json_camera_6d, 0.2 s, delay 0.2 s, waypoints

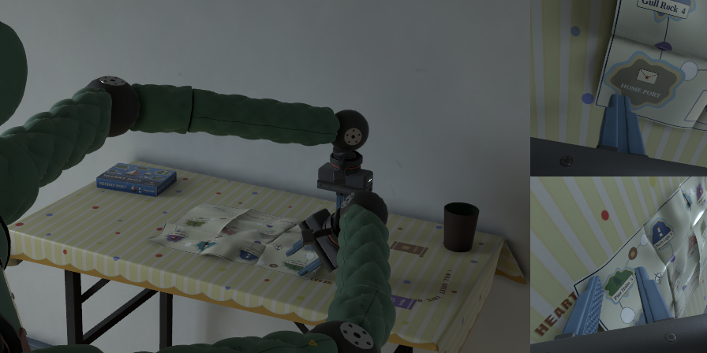R 67 169 1774, -55 48 68, -53 -83 16, 35. L 170 97 1938, -2 93 37, -88 -19 43, 0. Camera 839, 1 -93 -37
{"right": {"position": [0.067, 0.169, 1.774], "rotation": [-0.642, 0.272, -0.717, -0.529, -0.833, 0.159], "gripper": 0.035}, "left": {"position": [0.170, 0.097, 1.938], "rotation": [-0.465, 0.314, -0.827, -0.885, -0.188, 0.427], "gripper": 0.000}}

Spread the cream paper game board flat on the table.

{"right": {"position": [0.068, 0.175, 1.777], "rotation": [-0.643, 0.279, -0.713, -0.535, -0.830, 0.158], "gripper": 0.037}, "left": {"position": [0.177, 0.119, 1.953], "rotation": [-0.465, 0.315, -0.827, -0.885, -0.187, 0.426], "gripper": 0.000}}
